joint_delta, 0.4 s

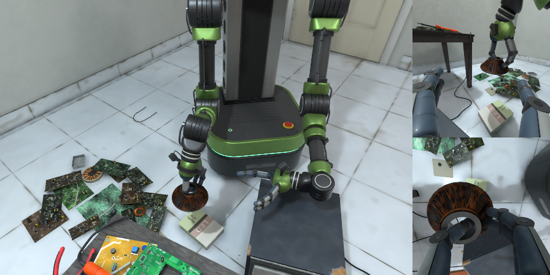R joints 10 5 116 -14 -93 -158, 484 -314 304, -13 8 -99, -79 59 15, 15, tips 0 -15 145, 12 18 146, -12 18 145. L joints -14 21 61 83 -105 -12, 534 -134 320, 18 -98 -4, -98 -17 -7, 126, tips 0 75 145, 12 -74 147, -12 -74 147. Torso joints 20. Camera 1101 -310 1063, -75 5 -66, 10 99 -3

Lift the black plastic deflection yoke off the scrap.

R385587471531438452485t500526486i500477490m500483493
